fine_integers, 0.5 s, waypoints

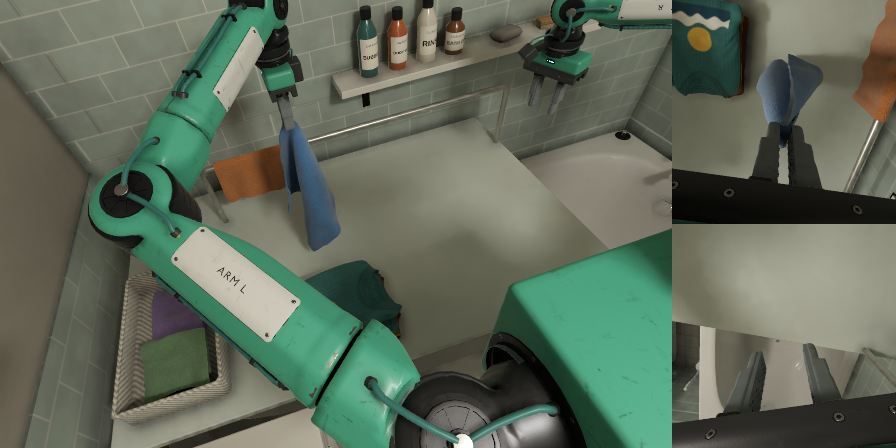R 622 -279 306, 1 0 -100, 93 35 1, 36. L 671 274 407, -1 0 -100, 100 1 -1, 9. Base. Camera 4 320 820, 66 -10 -74, -29 -95 -13
62214,-27867,30552,17803,25795,156,3581,67106,27355,40711,-22059,-22218,93,894,0,0,0

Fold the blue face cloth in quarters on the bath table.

62292,-29516,30516,18112,25605,158,3581,67271,18189,40949,-22149,-22115,102,592,0,-1,1
